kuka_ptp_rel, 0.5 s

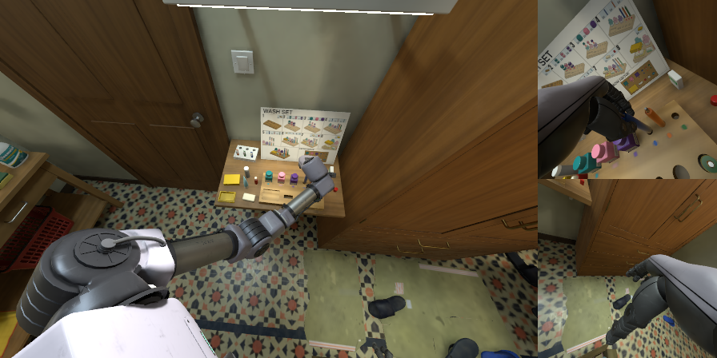R joints -41 21 129 5 -50 17, 270 -330 83, 0 0 -100, 100 0 0, 96, tips 15 -12 123, 26 105 124, 5 106 125, -16 106 122, -40 102 103. L joints 34 -10 58 -36 -66 49, 659 238 134, 1 0 -100, -79 -62 -1, 8, tips 15 -34 124, 21 -59 125, 5 -56 125, -12 -43 56, -28 -40 51. Torso joints 539. Base. Head 45 60. Camera 207 47 856, 35 36 -87, 71 -70 0

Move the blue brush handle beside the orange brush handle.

L: PTP_REL {A1 -0.39, A2 -0.20, A3 -2.12, A4 -2.19, A5 2.01, A6 1.70}
L: GRIP(0.0)
